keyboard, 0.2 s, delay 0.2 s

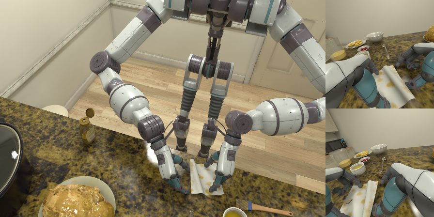R 122 941 499, 68 72 -12, -18 2 -98, 49, tips 20 10 153, 21 104 154, 9 55 93. L 218 941 513, -34 94 -2, -5 1 100, 62, tips 22 1 153, 22 -109 155, 9 -54 86. Camera 1871, 2 73 68, 100 -3 0

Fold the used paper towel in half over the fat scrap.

R> d4 f1 q4 l2 x2 L> x14 middle 0 0 1
